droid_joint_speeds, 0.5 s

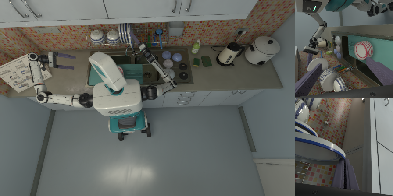R joints 34 43 -20 124 28 -19 100, 566 -143 484, 75 53 38, -50 9 86, 3. L joints 91 82 -65 79 147 -102 23, 402 362 398, 8 -86 -50, -5 50 -86, 128. Torso joints 366. Base. Camera -392 -174 1350, 39 -3 -92, -12 -99 -2

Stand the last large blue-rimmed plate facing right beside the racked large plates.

[0.62, -0.05, -0.44, -0.67, 0.36, 0.06, -0.07, 1.00, 0.00, 0.00, 0.00, 0.00, 0.00, 0.00, 0.00, 0.00, 0.000, 0.000, 0.000, 0.000]
